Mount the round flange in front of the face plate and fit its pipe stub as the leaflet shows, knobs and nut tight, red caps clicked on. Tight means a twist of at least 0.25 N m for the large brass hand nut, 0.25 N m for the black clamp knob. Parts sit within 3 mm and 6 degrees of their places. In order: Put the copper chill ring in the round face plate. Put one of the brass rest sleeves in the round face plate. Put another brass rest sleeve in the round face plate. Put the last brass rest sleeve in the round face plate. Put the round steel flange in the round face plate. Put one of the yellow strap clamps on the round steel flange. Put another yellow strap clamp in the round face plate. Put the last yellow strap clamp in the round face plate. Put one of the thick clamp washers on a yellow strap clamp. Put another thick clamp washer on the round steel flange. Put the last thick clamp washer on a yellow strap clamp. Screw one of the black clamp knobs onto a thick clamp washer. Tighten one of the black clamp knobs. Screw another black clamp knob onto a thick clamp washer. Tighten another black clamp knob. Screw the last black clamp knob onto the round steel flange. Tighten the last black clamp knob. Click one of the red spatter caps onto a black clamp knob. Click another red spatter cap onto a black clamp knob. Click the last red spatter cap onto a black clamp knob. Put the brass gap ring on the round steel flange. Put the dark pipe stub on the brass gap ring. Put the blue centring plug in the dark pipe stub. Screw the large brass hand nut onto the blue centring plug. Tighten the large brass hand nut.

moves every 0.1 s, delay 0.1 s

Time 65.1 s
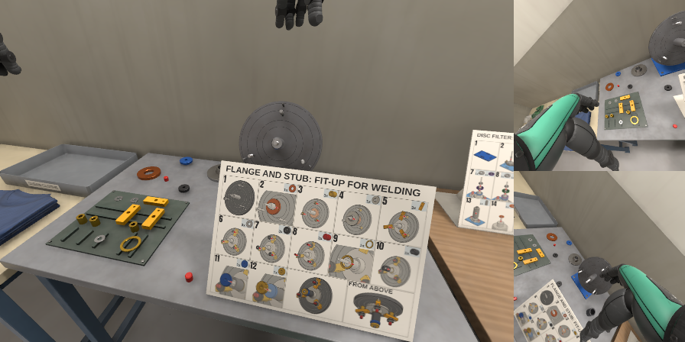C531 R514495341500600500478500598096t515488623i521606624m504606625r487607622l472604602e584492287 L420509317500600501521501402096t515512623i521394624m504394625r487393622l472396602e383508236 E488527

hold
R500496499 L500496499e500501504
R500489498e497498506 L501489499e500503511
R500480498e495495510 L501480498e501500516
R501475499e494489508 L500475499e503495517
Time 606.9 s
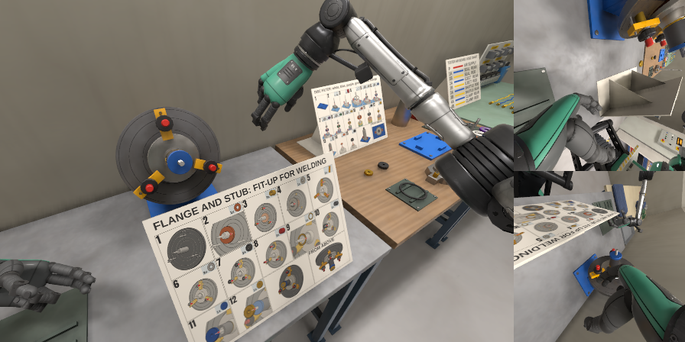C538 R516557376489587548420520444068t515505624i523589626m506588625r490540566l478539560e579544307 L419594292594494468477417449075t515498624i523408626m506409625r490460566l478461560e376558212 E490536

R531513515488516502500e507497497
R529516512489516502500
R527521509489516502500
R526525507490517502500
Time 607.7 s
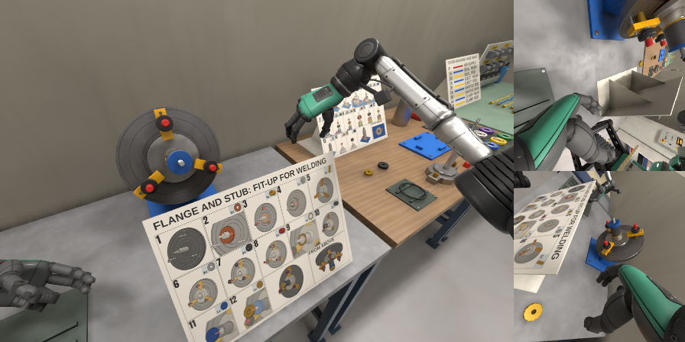C538 R537576381500597523402504483068t515505624i523589626m506588625r490540566l478539560e586548303 L419594292594494468477417449075t515498624i523408626m506409625r490460566l478461560e376558212 E490536

R519541497492518502500
R519544497492518503500
R519548496492517503500
R518551496492516502500e511515487
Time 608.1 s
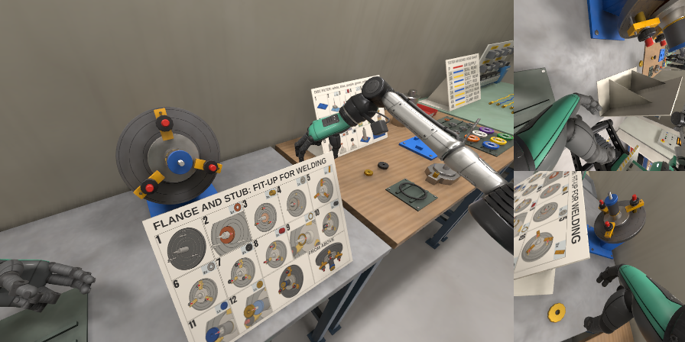C538 R546596379501600510401500512068t515505624i523589626m506588625r490540566l478539560e593558296 L419594292594494468477417449075t515498624i523408626m506409625r490460566l478461560e376558212 E490536

R516553497492515501500e506514489
R514552497494513501500e502515491
R510544498496509501500e499514494
R506534499498505501500e497511497
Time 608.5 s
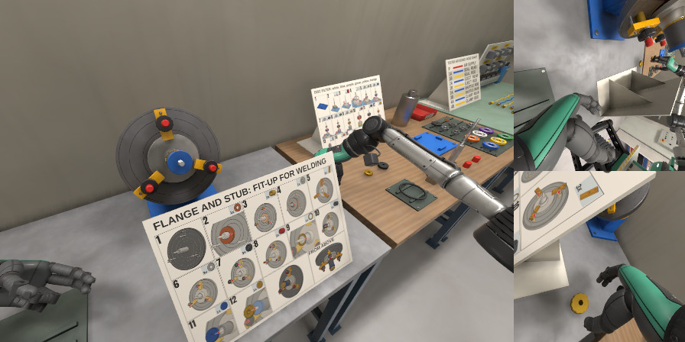C538 R552618377500600500405500530068t515505624i523589626m506588625r490540566l478539560e594564293 L419594292594494468477417449075t515498624i523408626m506409625r490460566l478461560e376558212 E490536

R503525499499502500500
R501516499
R500508500
R500503500
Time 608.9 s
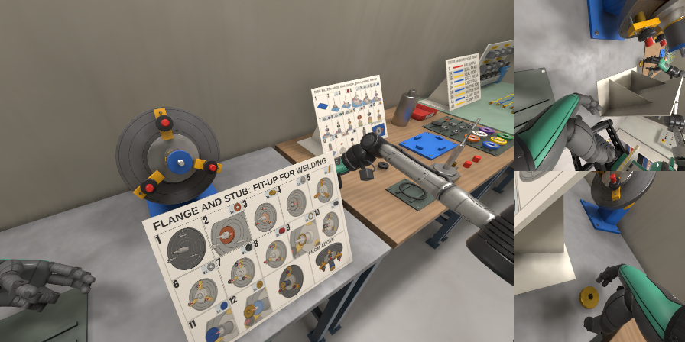C538 R552625377500600499405500532068t515505624i523589626m506588625r490540566l478539560e593567292 L419594292594494468477417449075t515498624i523408626m506409625r490460566l478461560e376558212 E490536

R500501500
hold
hold
R499501500
R495505499t500505500i500496500m500495500
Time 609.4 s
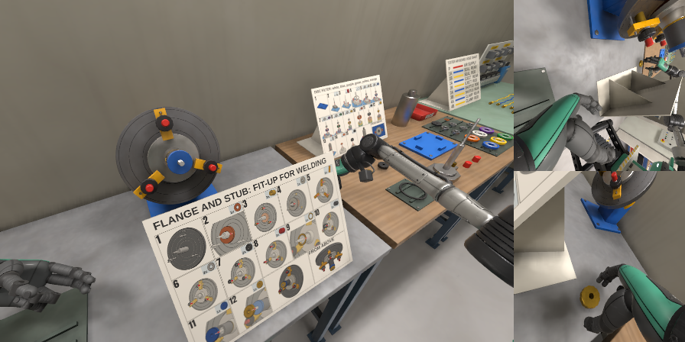C538 R552625377500600499405500532068t515505624i523589626m506588625r490540566l478539560e593567292 L419594292594494468477417449075t515498624i523408626m506409625r490460566l478461560e376558212 E490536

R492511499
R493515499t500505500i500496500m500495500
R497515499t499504500i500496500m500495500
R500511500t499504500i500496500m500495500
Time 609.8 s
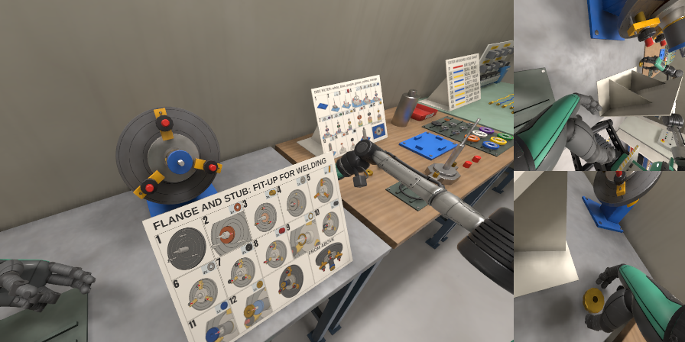C538 R550631377500600499405500532057t515511624i523583626m506582626r490540566l478539560e591569293 L419594292594494468477417449075t515498624i523408626m506409625r490460566l478461560e376558212 E490536

R501505500t500504500i500495500m500495500
Rt500504500i500495500m500495500
R500500500t500504500i500495500m500494500
Rt500504500i500495500m500500499
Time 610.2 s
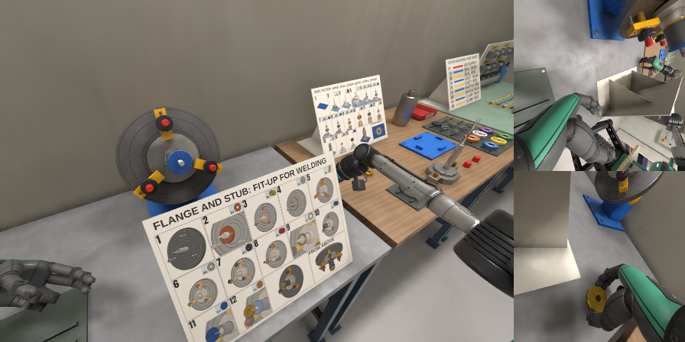C538 R550633377500600499405500532046t515515625i523577626m506576626r490540566l478539560e590569293 L419594292594494468477417449075t515498624i523408626m506409625r490460566l478461560e376558212 E490536

Rt500499500i500495500
Rt500501500i500499500m500498500
Rt501512498i500494499m500492499r500500499l501500499
R500498500t502525495i499489498m499487497r500500497l501500497
R500489500501500499500t503532491i499484496m499484495
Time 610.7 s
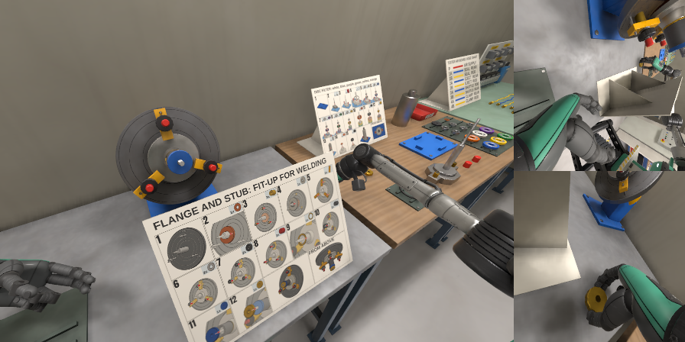C538 R550633377500600499405500532044t515516624i524575626m506576625r490540565l479539559e590569293 L419594292594494468477417449075t515498624i523408626m506409625r490460566l478461560e376558212 E490536

R500477502503499499500t502531492r500500497l501500497
R499463507506495498500t502532491i498483496m500483495r500500497
R497452512509491496500l500500498
R496446514512489494500r500500497l500500498
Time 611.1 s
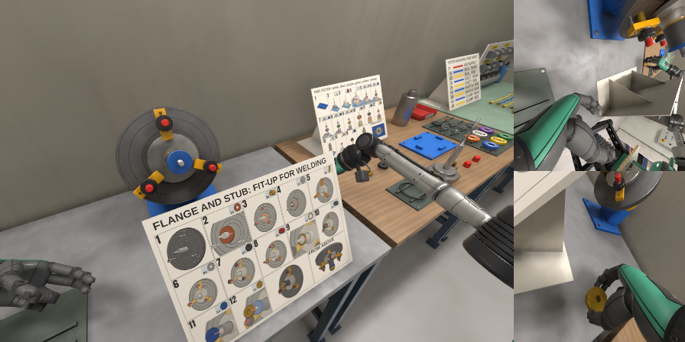C538 R550619380503600507403501525042t515517624i524574625m506575625r490540561l479539555e593565293 L419594292594494468477417449075t515498624i523408626m506409625r490460566l478461560e376558212 E490536

R496445515513488494500e503478508
R496445515513488494500r500501497l500501498
R496445514513488494500
R493448511513487494500
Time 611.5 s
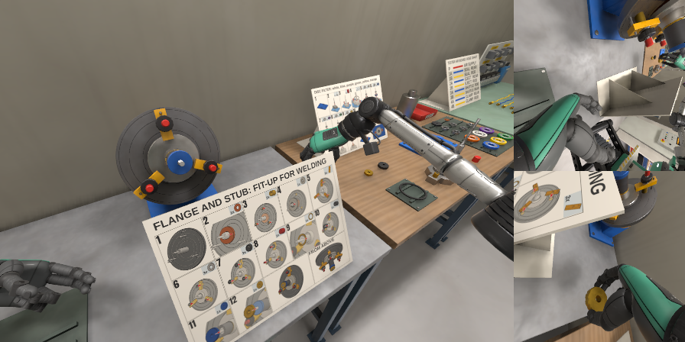C538 R548597387509596527401507509042t515518624i524574625m506575625r490541558l479540553e593557297 L419594292594494468477417449075t515498624i523408626m506409625r490460566l478461560e376558212 E490536

R488452507513487494500r500501498l500501498
R483458501513487494500
R478463496513486495500
R473468490513485496500t503532491r499502499
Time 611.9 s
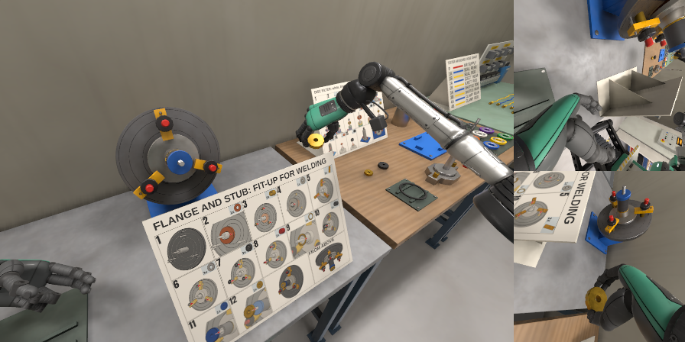C538 R542579389509588547401515491042t515518624i524574625m506575625r490542556l478541551e593552299 L419594292594494468477417449075t515498624i523408626m506409625r490460566l478461560e376558212 E490536

R469474485512485496500
R464479479511485496500e503497499
R460484476511485497500e502498499
R457488472511484497500
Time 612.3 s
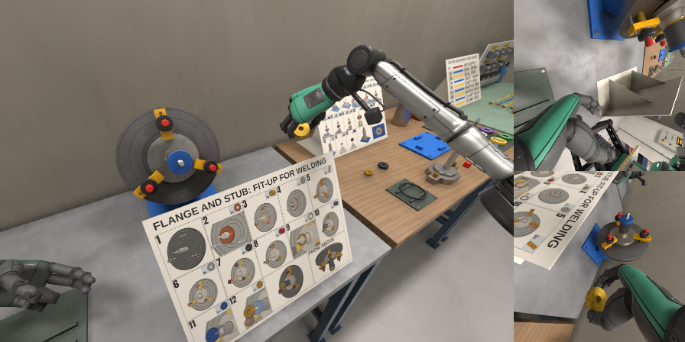C538 R527569382502578562406523473042t515517624i524574625m506575625r490543556l478541551e594551298 L419594292594494468477417449075t515498624i523408626m506409625r490460566l478461560e376558212 E490536

R456492469510484497500
R454496467509485497500
R454499467509486498500
R454501466509486498500
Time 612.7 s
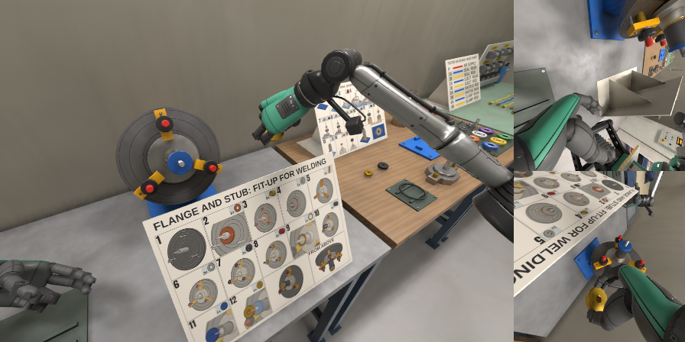C538 R510567371492570571414531459041t516518624i524573625m506575625r490543556l478541551e592553299 L419594292594494468477417449075t515498624i523408626m506409625r490460566l478461560e376558212 E490536

R455501466508486498500
R455501466508486498500
R456502467509486498500
R455503466510485498500e483502508
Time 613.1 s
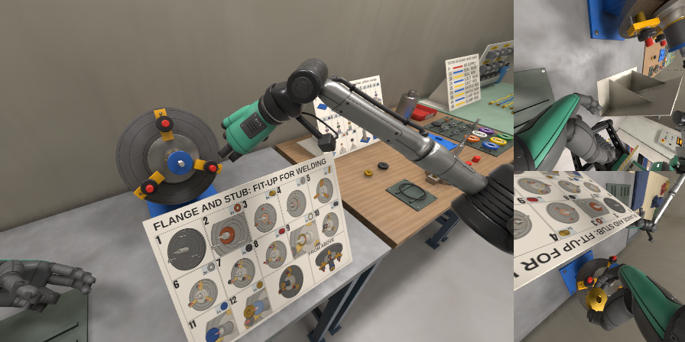C538 R490568357479561576425540448041t516518624i524573625m506575625r490543556l478541551e587555301 L419594292594494468477417449075t515498624i523408626m506409625r490460566l478461560e376558212 E490536

R455502467510485498500
R458502469510485497500
R463502473510485497500
R473502481509487498500
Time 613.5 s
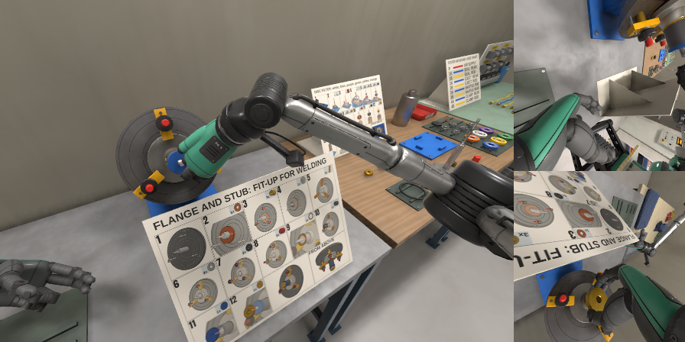C538 R470568343462549578441552439041t516518624i524573625m506575625r490543556l478541551e577556305 L419594292594494468477417449075t515498624i523408626m506409625r490460566l478461560e376558212 E490536

R483501488507490498500
R491501496504494499500
R496502501502496500500
R498501503501498500500
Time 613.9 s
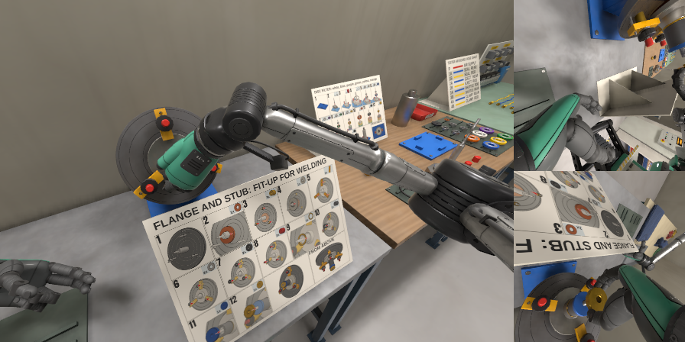C538 R465569340456545578448558437041t516518624i524573625m506575625r490543556l478541551e574556306 L419594292594494468477417449075t515498624i523408626m506409625r490460566l478461560e376558212 E490536

hold
R500499500
hold
hold
hold
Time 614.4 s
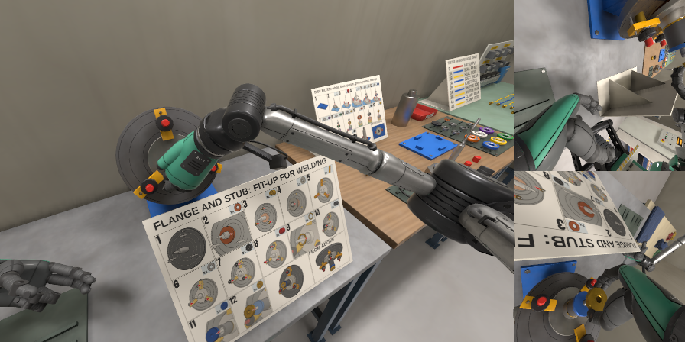C538 R464569341455544577449558437041t516518624i524573625m506575625r490543556l478541551e573556306 L419594292594494468477417449075t515498624i523408626m506409625r490460566l478461560e376558212 E490536

R500502503500499501500t501531491m500483494
R499504505501498501500
R499504506
R498503505
R497502504
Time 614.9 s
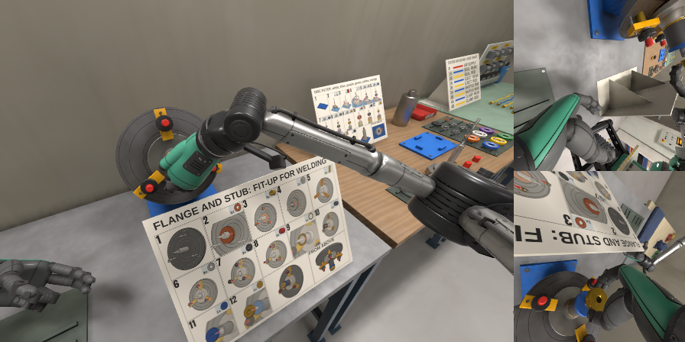C538 R464571343453543577449558436041t515518624i524573625m507575625r490543556l478541551e573557305 L419594292594494468477417449075t515498624i523408626m506409625r490460566l478461560e376558212 E490536

R497501503
R498501502
hold
R500500501
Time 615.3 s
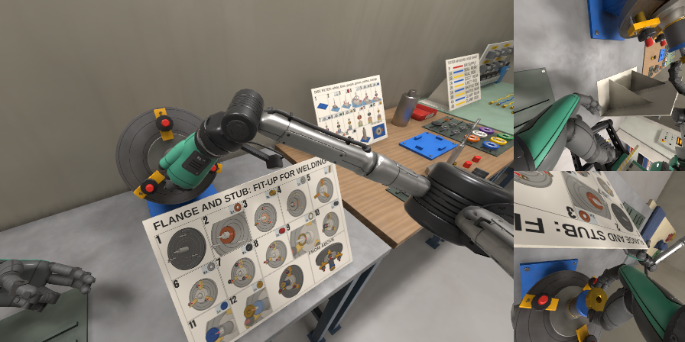C538 R463572344453543577450558436041t515518624i524573625m507575625r490543556l478541551e572558306 L419594292594494468477417449075t515498624i523408626m506409625r490460566l478461560e376558212 E490536

hold
hold
hold
R498501504t501528493i498487497m500484495
R496504508t501526494i498488498m500485495
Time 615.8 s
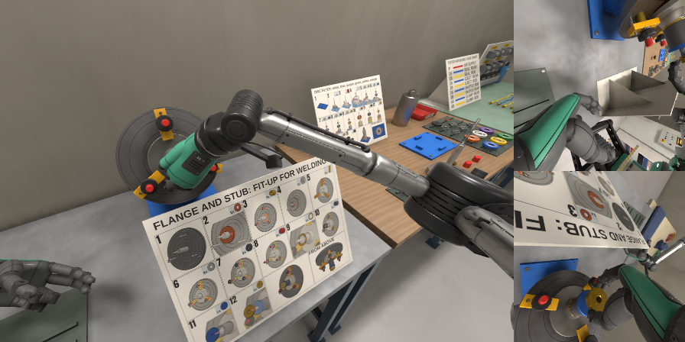C538 R462572345453543577450558436041t515518624i524573625m507575625r490543556l478541551e572558306 L419594292594494468477417449075t515498624i523408626m506409625r490460566l478461560e376558212 E490536

R495504508t501524495i498489498
R496502506498502503500t501523495m499486496
R498500503490510517500t501522495i498490498m499487496
R499498502481519532500t501521495
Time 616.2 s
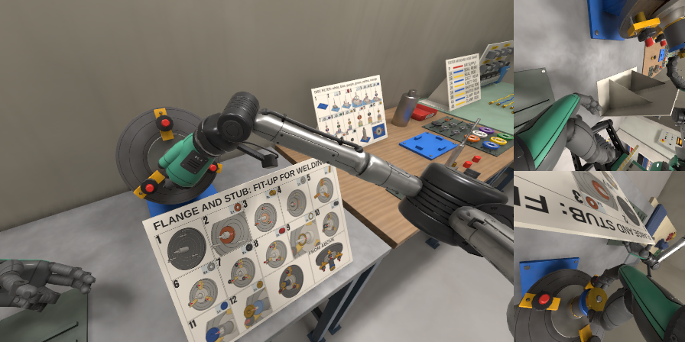C538 R461574347453544577446555436041t515518624i524573625m507575625r490543556l478541551e572561305 L419594292594494468477417449075t515498624i523408626m506409625r490460566l478461560e376558212 E490536

R499498502476523541500t501524494i498488497m500485495
R500498502477522540500t501525494i498487497
R501498502486514526500t500525494
R501498502495506511500
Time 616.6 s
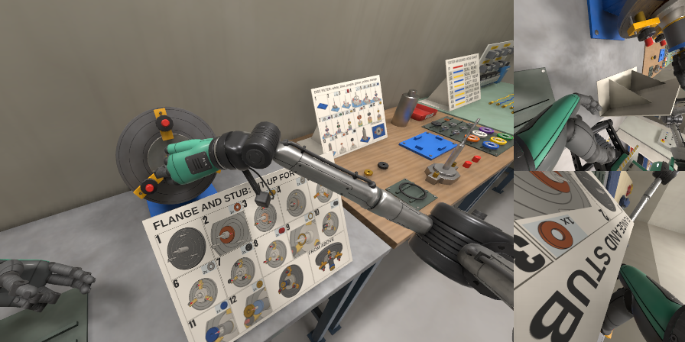C538 R460574347454544577414497450041t516518624i524574625m507575625r490543556l478541551e577576295 L419594292594494468477417449075t515498624i523408626m506409625r490460566l478461560e376558212 E490536

hold
hold
R501498503501500500500t500519496i499490498m499488497
R501498503502499498500t500506499i500497499m500496499
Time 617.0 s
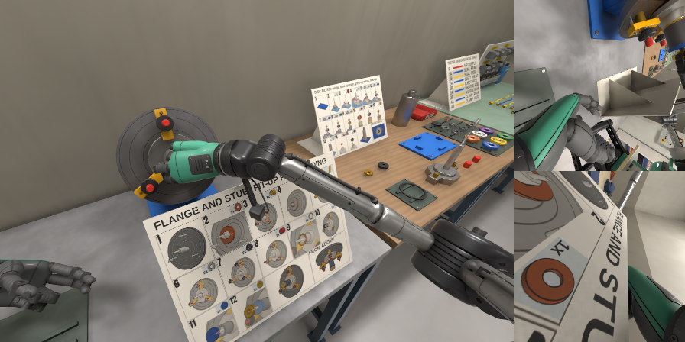C538 R460574347454544577413493452041t516518624i524574625m507575625r490543556l478541551e577577295 L419594292594494468477417449075t515498624i523408626m506409625r490460566l478461560e376558212 E490536

R501498503505496493500t500499500i500501500m500501500
R501498503508493487500t499499500i499501500m500501500
R501499502515486474500t498498500i499501500m500501500
R500499501522480462500t499498500i499501500m500502500
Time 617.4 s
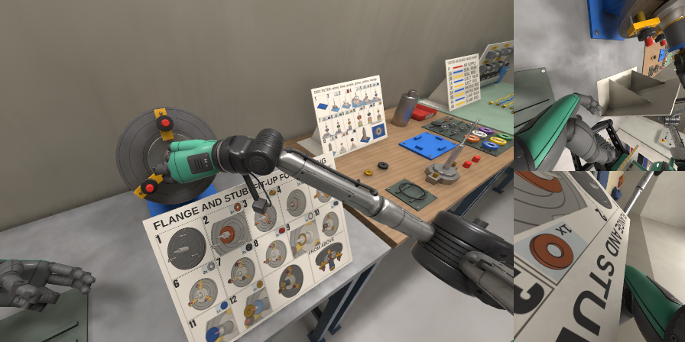C538 R460573348454543578417509445046t517516624i524577626m507578625r490543556l478541551e576569300 L419594292594494468477417449075t515498624i523408626m506409625r490460566l478461560e376558212 E490536

R500499501526476455500t500495500i500504500m500505500r500499501l500499501
R501499500526476454500t499494500i500507500m500507500r500499502l501498503
R500498499526476454500m500504500r500498506l501498505
R500498499526476455500i500502500r500499504
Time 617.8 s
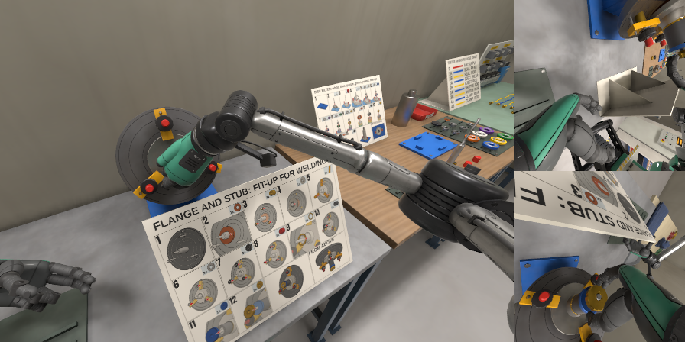C538 R460573348454543578465571440057t516511624i524583626m507584625r490542558l478540553e565550309 L419594292594494468477417449075t515498624i523408626m506409625r490460566l478461560e376558212 E490536

R499498499526476455500r500499507
R499499499526476455500l500500502
R499499499526477454500r500499503
R499500499527477455500r500500501l500500502
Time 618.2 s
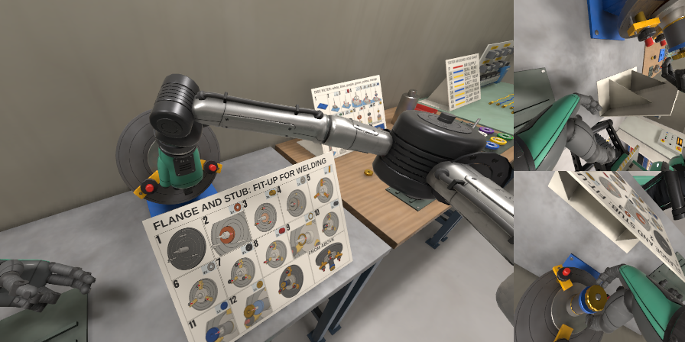C538 R460572348453543577537589472059t515510624i524584626m507584625r490540565l478539557e550535311 L419594292594494468477417449075t515498624i523408626m506409625r490460566l478461560e376558212 E490536

R499500499527476455500r500500501
R499500499526476455500l501500502
R499500498526477455500
R499501498525478458500
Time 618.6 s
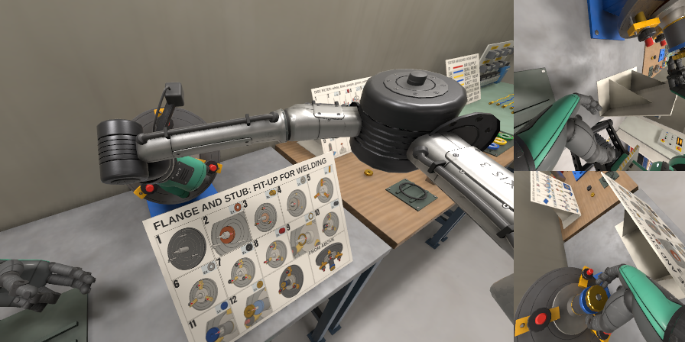C538 R460572348454544577581556517059t515510624i524584626m507584625r490540566l478539559e541526309 L419594292594494468477417449075t515498624i523408626m506409625r490460566l478461560e376558212 E490536

R500501498516486474500
R500500499506495490500
hold
hold
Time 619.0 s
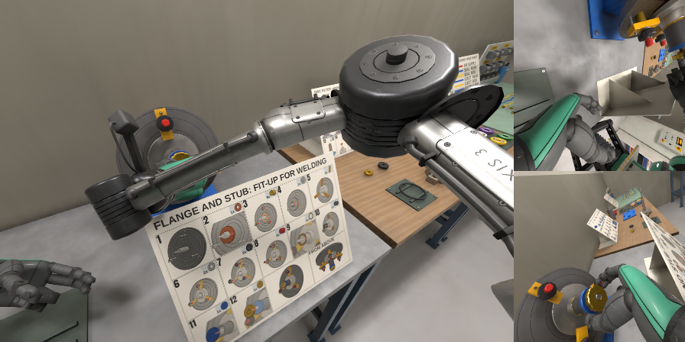C538 R460572347455544578589513544059t515510624i524584626m507584625r490540566l479539559e535520307 L419594292594494468477417449075t515498624i523408626m506409625r490460566l478461560e376558212 E490536

hold
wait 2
R499500500
hold
hold
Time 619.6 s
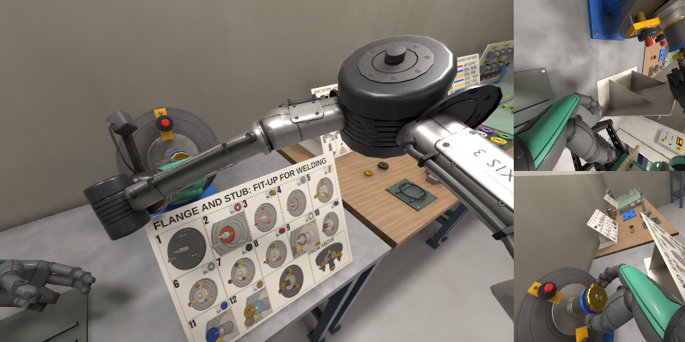C538 R460572347455544578589513544059t515510624i524584626m507584625r490540566l479539559e534521307 L419594292594494468477417449075t515498624i523408626m506409625r490460566l478461560e376558212 E490536

hold
R501500499500500501500t500506500i500495500m500494500
R501500499499501502500t500512500i500489500m500489500
R501500500496504507500t500507500i500492500m500492500
R500500500492507514500t500504500i500499500m499498499r500500499
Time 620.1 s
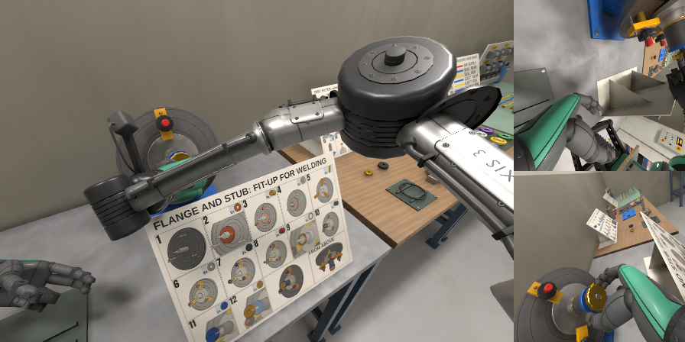C538 R460572347455544578589516542046t515517624i524578626m507579626r490540566l479539559e535521307 L419594292594494468477417449075t515498624i523408626m506409625r490460566l478461560e376558212 E490536

R499500500485513525500t501511498i499497499m499495498r500500497l500500498
R499499500479519536500t502521495i499492498m499491497
R500499500475522541500i499489498m500489497r500500497l501500497e522519507
R501499500475523542500t501522494i498484497m500484496r500500497
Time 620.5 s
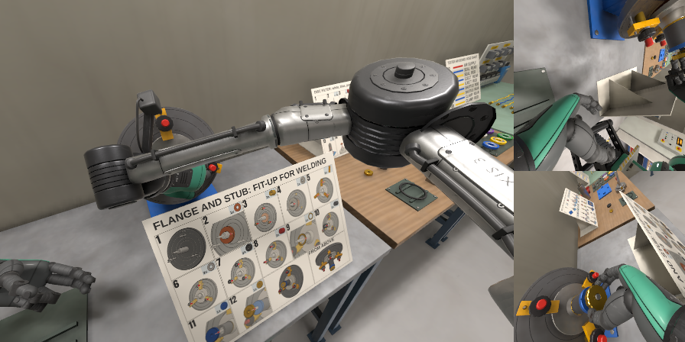C538 R460572347455544578580558514042t516521624i524578625m506579625r490540564l479539558e542528310 L419594292594494468477417449075t515498624i523408626m506409625r490460566l478461560e376558212 E490536

R501500500475523543500r500500497l501501497
R501500500475522543500r500500497
R501500500475522542500t501524494i498486498m500486497r500500497l500500498
R501500500476522542500i499487498m500487497r500501497l500500498
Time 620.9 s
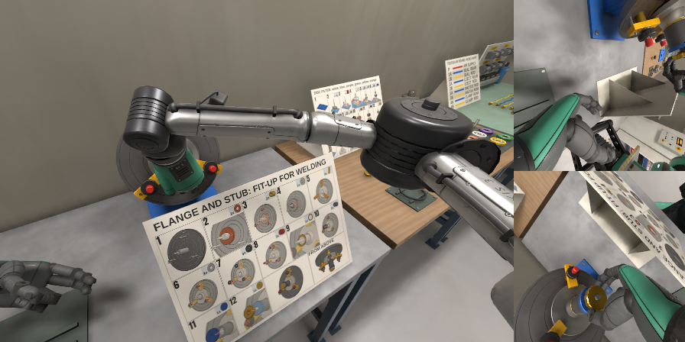C538 R460573348454544577529590466042t516520624i524576625m506577625r490540560l479540554e555541311 L419595292594494468477417449075t515498624i523408626m506409625r490460566l478461560e376558212 E490536

R501500500476522542500
R501500500475522542500
R501500500475523542500r500501498l500501499
R501501500476523542500
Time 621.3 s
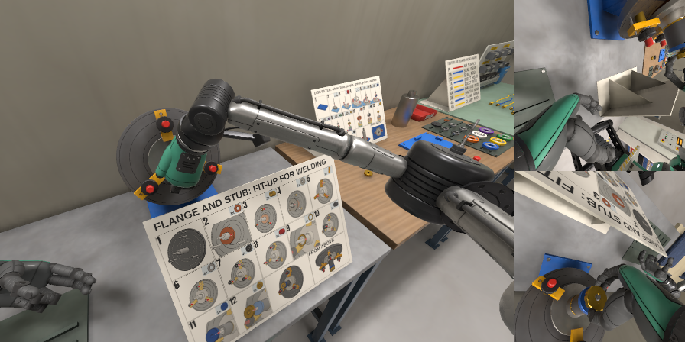C538 R460573348454544577461568438042t515520624i525576625m507577625r490541558l479540552e568557307 L419595292594494468477417449075t515498624i523408626m506409625r490460566l478461560e376558212 E490536

R500501500476523542500
R500501500476522542500r499501499l500501499
R500501499476522542500
R500501499478521540500
